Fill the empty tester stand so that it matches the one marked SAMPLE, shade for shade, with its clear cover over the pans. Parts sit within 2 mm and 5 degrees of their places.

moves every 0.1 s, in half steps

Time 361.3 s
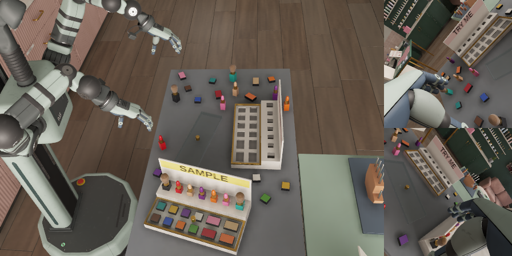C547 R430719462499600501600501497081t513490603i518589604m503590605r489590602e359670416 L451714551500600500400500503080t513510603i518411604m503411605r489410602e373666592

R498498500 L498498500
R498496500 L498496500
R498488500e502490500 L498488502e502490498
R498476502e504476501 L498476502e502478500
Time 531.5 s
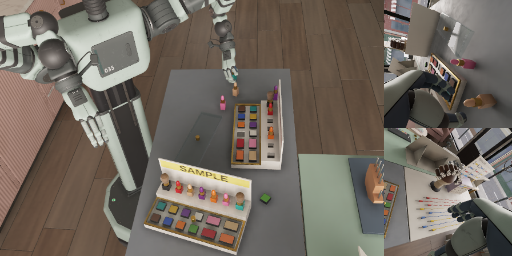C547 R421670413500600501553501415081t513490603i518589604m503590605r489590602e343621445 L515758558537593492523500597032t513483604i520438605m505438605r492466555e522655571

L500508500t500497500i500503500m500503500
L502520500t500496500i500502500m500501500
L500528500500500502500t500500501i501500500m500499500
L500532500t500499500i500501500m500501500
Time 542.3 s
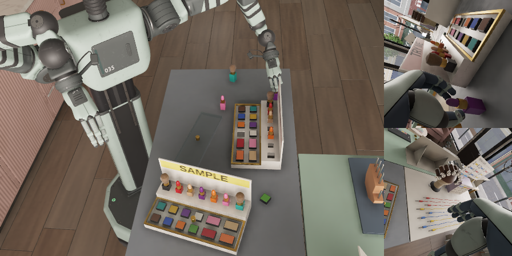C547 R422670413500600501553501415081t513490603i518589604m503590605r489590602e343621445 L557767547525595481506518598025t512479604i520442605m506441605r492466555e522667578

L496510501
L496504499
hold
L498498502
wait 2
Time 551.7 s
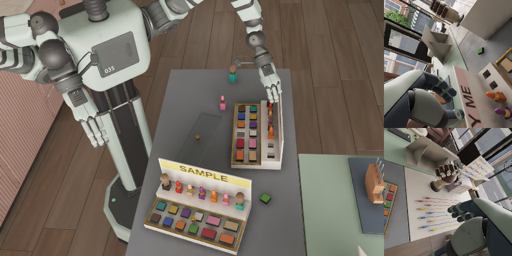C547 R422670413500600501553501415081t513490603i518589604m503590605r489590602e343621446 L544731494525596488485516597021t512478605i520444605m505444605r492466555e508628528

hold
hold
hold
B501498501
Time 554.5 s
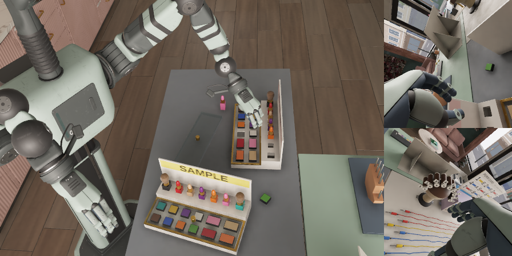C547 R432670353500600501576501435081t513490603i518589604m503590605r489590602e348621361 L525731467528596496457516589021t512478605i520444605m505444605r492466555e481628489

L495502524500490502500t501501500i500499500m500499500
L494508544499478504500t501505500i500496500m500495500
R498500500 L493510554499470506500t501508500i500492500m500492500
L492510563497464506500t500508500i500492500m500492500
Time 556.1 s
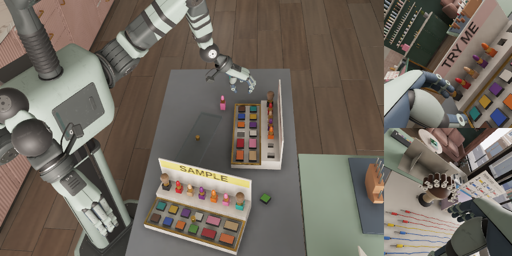C547 R432670353500600501576501435081t513490603i518589604m503590605r489590602e348621361 L520742521509600503401509511039t512486605i520435605m506435605r492466555e483633507

L491512569494464503500
L491510567494464501500
L491510567494464501500
L491512569494464501500
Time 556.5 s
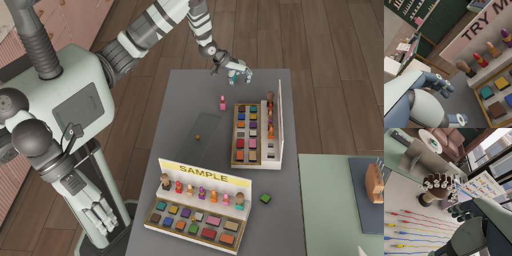C547 R432670353500600501576501435081t513490603i518589604m503590605r489590602e348621361 L519745536507600500402507483039t512486605i520435605m506435605r492466555e483636512

L491512567494464501500
L489512567494464501500
L489510567494464499500
L489510567492464499500
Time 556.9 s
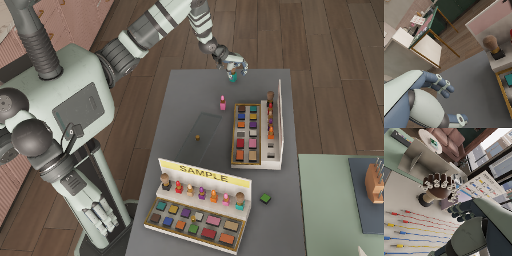C547 R432670353500600501576501435081t513490603i518589604m503590605r489590602e348621361 L518748551507600496410505456039t512486605i520435605m506435605r492466555e484639517

L491512567492464499500
L491512567494464497500
L489510567494464497500
L489510567494464497500
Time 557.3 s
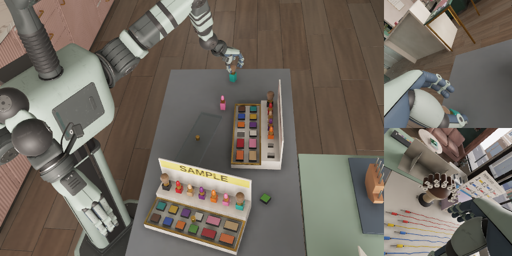C547 R432670353500600501576501435081t513490603i518589604m503590605r489590602e348621361 L516751566510599493426502433039t512486605i520435605m506435605r492466555e483644523

L489512565494464497500
L492510563495466495500
L491508555497470496500
L493506541496478497500
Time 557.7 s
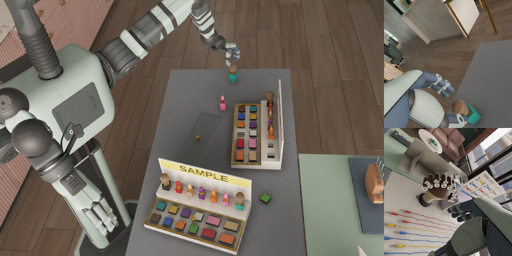C547 R432670353500600501576501435081t513490603i518589604m503590605r489590602e348621361 L515754580514599491446501416039t512486605i520435605m506435605r492466555e482648528

L495502522498488500500
L495500505500496500500
hold
hold
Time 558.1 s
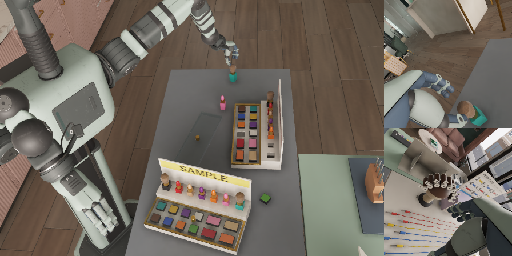C547 R432670353500600501576501435081t513490603i518589604m503590605r489590602e348621361 L515755582515598491451500413039t512486605i520435605m506435605r492466555e482649529

L498512498
L498528498
L498540500
L498544502
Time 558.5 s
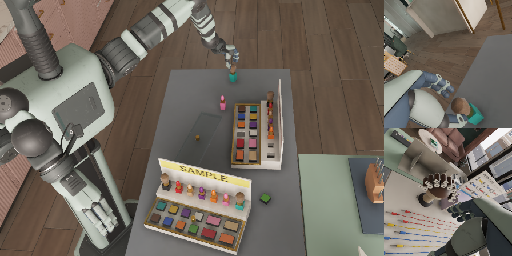C547 R432670353500600501576501435081t513490603i518589604m503590605r489590602e348621361 L515760582515598491450500413039t512486605i520435605m506435605r492466555e482653532

L498542500
L498540498
L496536499
L496528499
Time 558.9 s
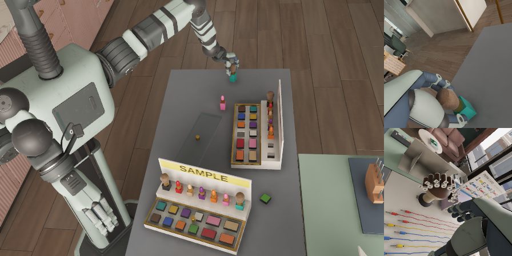C547 R432670353500600501576501435081t513490603i518589604m503590605r489590602e348621361 L515770582515598491450500413039t512486605i520435605m506435605r492466555e481660536

L498518500
L498512500
hold
hold
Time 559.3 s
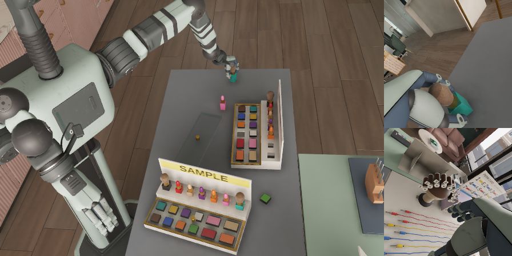C547 R432670353500600501576501435081t513490603i518589604m503590605r489590602e348621361 L515773582515598491450500413039t512486605i520435605m506435605r492466555e480663538

hold
Lt500494500i500503500m500503500
Lt500493500i500507500m500507500
Lt500493500i500510500m500510500
Lt500494500i500505500m500505500
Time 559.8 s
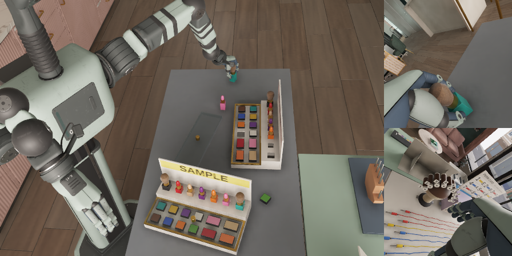C547 R432670353500600501576501435081t513490603i518589604m503590605r489590602e348621361 L515773582515598491450500413027t513481605i520441605m506440605r492466555e480663538

Lt500495500i500505500m500505500
Lt500497499i500501500m500501500
Lt501493498i499504499m500504499r500500499
Lt501488496i499506498m499506497r500500497
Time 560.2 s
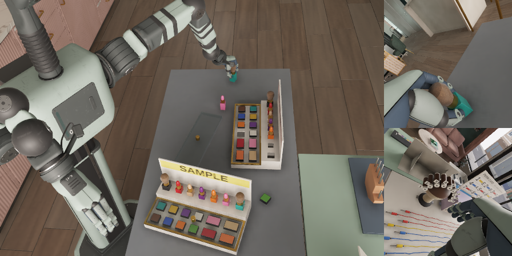C547 R432670353500600501576501435081t513490603i518589604m503590605r489590602e348621361 L515773582515598491450500413021t513478604i520444605m506443605r492466555e480663538

L498492500t501486496i499507498m499507497
L498478498
L499460490500496500500i499507498r500500498
L501444480500494500500m500506498r500500498e506448473
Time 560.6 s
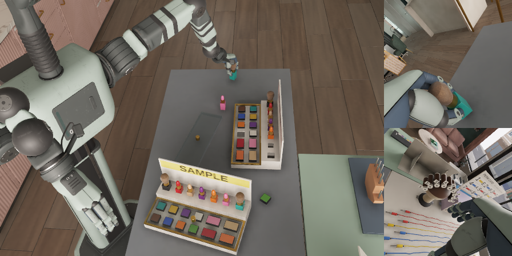C547 R433670353500600501576501435081t513490603i518589604m503590605r489590602e348621361 L515769581515598491451500413019t513477604i520444605m505444605r492466552e482659535

L505436464500494500500r500500498
L509432445500494500500
L514438427500492500500r500500498
L517446416500492500500
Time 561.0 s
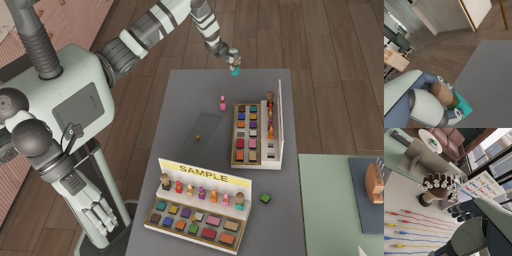C547 R432670353500600501576501435081t513490603i518589604m503590605r489590602e348621361 L517755570516598492456500410019t513477604i519445605m505444605r492466550e482645525

L518452408500492500500
L519460404500490500500r500499498
L519468402500490500500
L520474398500492500500
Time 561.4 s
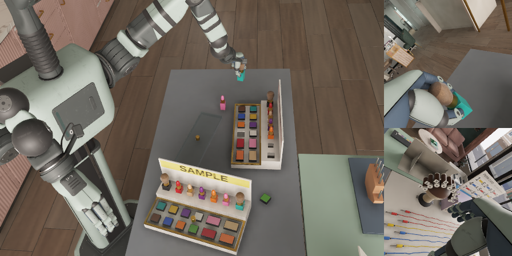C547 R432670353500600501576501435081t513490603i518589604m503590605r489590602e348621361 L522746548516598494462500407019t513477604i519445605m505444605r492465548e483635511

L520480398500492500500
L520484398500492500500t500487496r500499499
L520488396500490500500
L520490398500490500500
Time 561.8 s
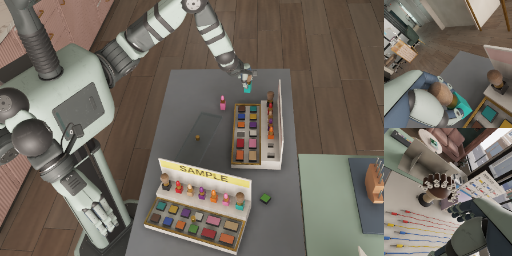C547 R432670353500600501576501435081t513490603i518589604m503590605r489590602e348621361 L527742526517598495469501405019t512476604i519445605m505444605r492465547e484633496

L522494398500492500500
L522498396498492500500
L520502398498492500500
L520506396500492500500
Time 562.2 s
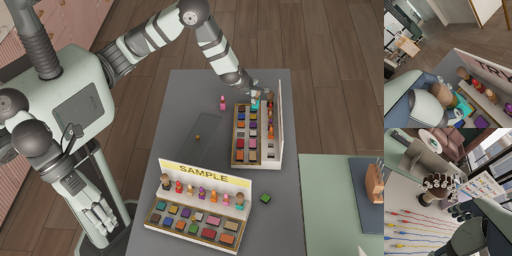C547 R432670353500600501576501435081t513490603i518589604m503590605r489590602e348621361 L532742503518598496475500403019t512476604i519445605m505444605r492464546e485635480

L522510398500492500500
L522514398500490500500
L521520400500490500500
L521528402498492500500
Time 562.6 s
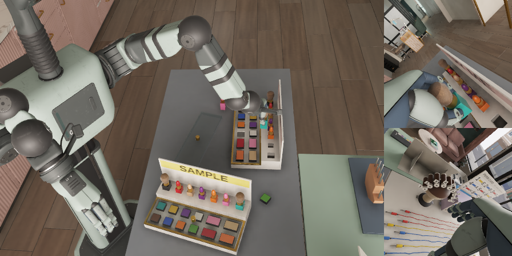C547 R432670353500600501576501435081t513490603i518589604m503590605r489590602e348621361 L537745480518598498483501402019t512476604i519445605m505444605r492464546e484643464

L517536416498494500500
L513542433500494500500
L508542455500494500500
L503540476
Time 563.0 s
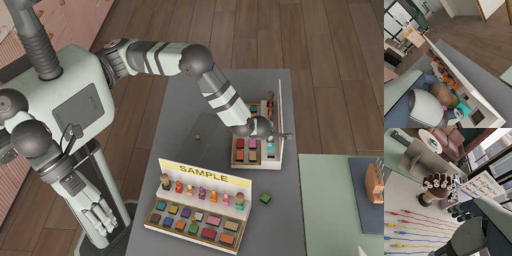C547 R432670353500600501576501435081t513490603i518589604m503590605r489590602e348621361 L540754464517598498488500401019t512476604i519445605m505444605r492464546e484657454

L501528490498498500500
hold
hold
L497498504
